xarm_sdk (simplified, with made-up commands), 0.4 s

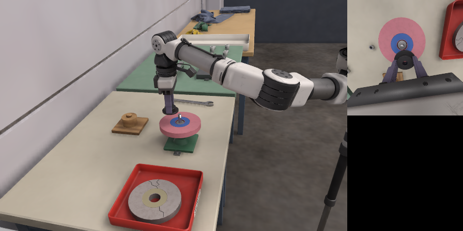R 835 15 1018, 0 1 -100, 2 100 1, 39. Base. Camera 699 854 1467, 13 -86 -50, -99 -11 -7
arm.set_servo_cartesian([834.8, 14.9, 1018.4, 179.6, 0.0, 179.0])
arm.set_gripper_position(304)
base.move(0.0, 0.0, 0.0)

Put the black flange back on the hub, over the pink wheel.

arm.set_servo_cartesian([807.0, 11.9, 1012.7, 179.9, 0.3, 179.0])
arm.set_gripper_position(227)
base.move(-0.1, 0.1, 0.0)
